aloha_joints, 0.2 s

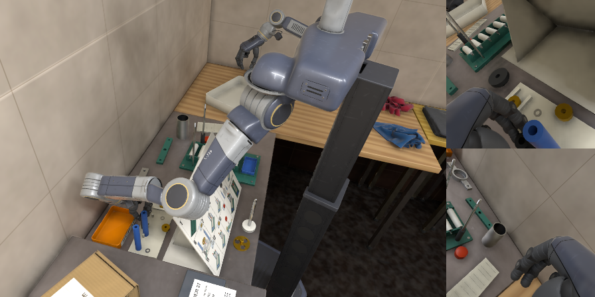R joints 91 77 -80 92 105 -75 -48, 422 -400 1158, 0 0 -100, 71 70 0, 27, tips 15 26 124, 24 68 126, 6 68 125, -10 40 66, -22 39 60. L joints 66 49 -83 49 86 -89 -108, 383 354 877, -18 1 -98, 4 100 0, 12, tips 15 -35 124, 24 -61 125, 6 -62 125, -9 -41 62, -21 -39 56. Torso joints 756. Base. Camera -123 825 1744, 34 -69 -63, -85 -52 10
[1.143, 0.851, -1.445, 0.854, 1.509, -1.549, -1.879, 0.12, 0.015, -0.035, 0.124, 0.024, -0.061, 0.125, 0.006, -0.062, 0.125, -0.009, -0.041, 0.062, -0.021, -0.039, 0.056, 1.591, 1.351, -1.394, 1.602, 1.824, -1.301, -0.830, 0.28, 0.015, 0.026, 0.124, 0.024, 0.068, 0.126, 0.006, 0.068, 0.125, -0.010, 0.040, 0.066, -0.022, 0.039, 0.060, 0.756, 0.000, 0.000, 0.000]

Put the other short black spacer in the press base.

[1.172, 0.868, -1.451, 0.915, 1.516, -1.573, -1.839, 0.00, 0.016, -0.048, 0.120, 0.023, -0.053, 0.123, 0.005, -0.055, 0.122, -0.010, -0.041, 0.060, -0.021, -0.039, 0.054, 1.591, 1.351, -1.393, 1.602, 1.825, -1.302, -0.830, 0.28, 0.015, 0.025, 0.124, 0.024, 0.068, 0.126, 0.006, 0.068, 0.125, -0.010, 0.040, 0.066, -0.021, 0.039, 0.060, 0.756, 0.000, 0.000, 0.000]
